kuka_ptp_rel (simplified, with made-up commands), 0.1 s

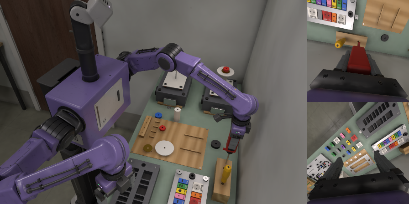R joints 159 79 48 123 64 134 -170, 369 -330 373, 0 0 -100, 29 96 0, 94. L joints 126 -13 0 55 33 -84 42, 637 132 263, 0 0 -100, -17 99 0, 46. Torso joints 780. Base. Camera 630 -636 1092, -32 68 -66, 90 44 1

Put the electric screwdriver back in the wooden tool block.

R: PTP_REL {A1 -0.04, A2 -0.05, A3 0.01, A4 -0.03, A5 0.04, A6 -0.05, A7 0.03}
L: PTP_REL {A1 -0.69, A2 -0.09, A3 -0.17, A4 0.35, A5 -0.35, A6 1.26, A7 -0.59}
L: GRIP(36.2)
